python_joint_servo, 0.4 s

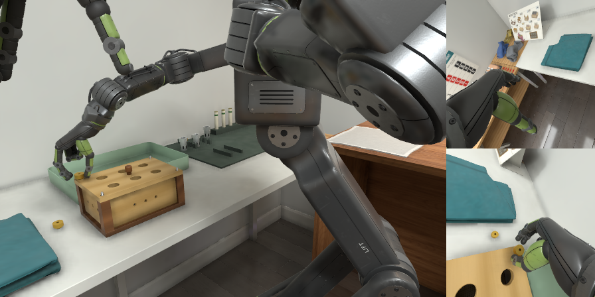R joints 76 6 -94 83 42 -68 71, 519 99 882, 0 1 -100, 96 29 0, 31, tips 15 24 124, 23 70 126, 7 70 125, -10 40 66, -22 39 59. L joints 103 121 -52 128 99 -99 26, 203 481 1174, -1 0 -100, -94 -34 1, 96, tips 15 12 123, 21 -106 124, 4 -106 125, -13 -107 122, -28 -104 102. Torso joints 435. Base. Camera -26 768 1192, 22 -92 -31, -97 -22 -3
right.servo_j([1.333, 0.098, -1.642, 1.453, 0.739, -1.180, 1.245])
right.gripper.move(0.031)
right.move_thumb(0.015, 0.024, 0.124)
right.move_index(0.023, 0.070, 0.126)
right.move_middle(0.007, 0.070, 0.125)
right.move_ring(-0.010, 0.040, 0.066)
right.move_little(-0.022, 0.039, 0.059)
left.servo_j([1.797, 2.119, -0.916, 2.238, 1.723, -1.734, 0.458])
left.gripper.move(0.096)
left.move_thumb(0.015, 0.012, 0.123)
left.move_index(0.021, -0.106, 0.124)
left.move_middle(0.004, -0.106, 0.125)
left.move_ring(-0.013, -0.107, 0.122)
left.move_little(-0.028, -0.104, 0.102)
torso.move(0.435)
base.move(0.000, 0.000, 0.000)

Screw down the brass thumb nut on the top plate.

right.servo_j([1.355, 0.105, -1.623, 1.473, 0.761, -1.204, 1.234])
right.move_index(0.023, 0.071, 0.125)
right.move_middle(0.007, 0.071, 0.126)
right.move_ring(-0.010, 0.041, 0.066)
right.move_little(-0.021, 0.039, 0.060)
